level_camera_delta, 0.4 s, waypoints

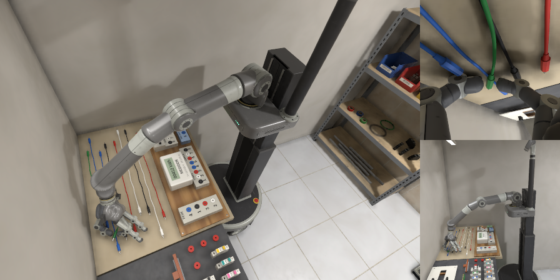R -300 1083 327, 10 87 -48, 99 -15 -6, 18, tips 0 -22 158, 30 124 157, 0 20 160, -30 125 157. Base. Camera 1952, 8 76 64, 99 -11 0

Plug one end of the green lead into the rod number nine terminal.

R502502501500500499488t500505500i500500500m500492500r500500500 B500500500
